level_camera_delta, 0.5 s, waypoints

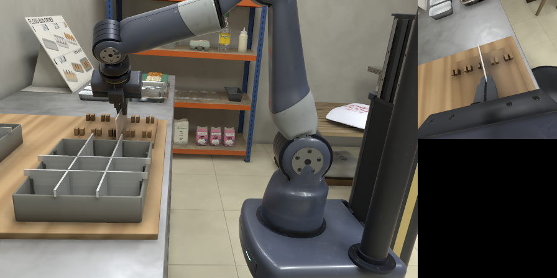R -205 250 896, -4 79 61, 100 -1 8, 2. Base. Camera 329, 2 33 94, 100 -7 0

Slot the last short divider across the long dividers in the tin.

R500430480500488501498 B500500500
